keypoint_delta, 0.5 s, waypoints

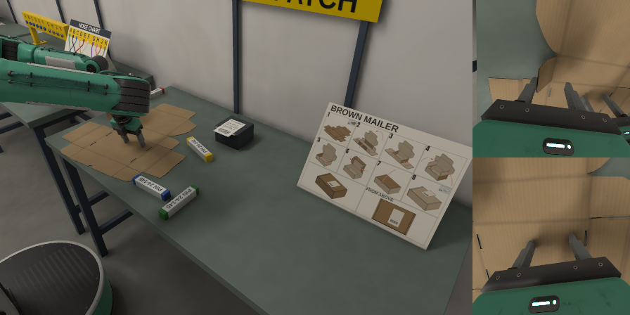R -423 742 1120, 8 98 20, 92 0 -39, 71. L -540 689 1268, 13 99 -8, 86 -15 -49, 57. Base. Camera 758, -1 59 81, 100 1 0

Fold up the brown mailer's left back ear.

R500510500497500501505500498 L514517503534460460582489432 B500500500
